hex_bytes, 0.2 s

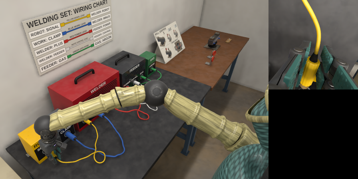R -389 866 611, -7 100 4, -59 -1 -81, 21. Base. Camera 932, 0 60 80, 100 0 0

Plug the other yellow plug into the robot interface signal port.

7F980C7FA800800800FFF800800800
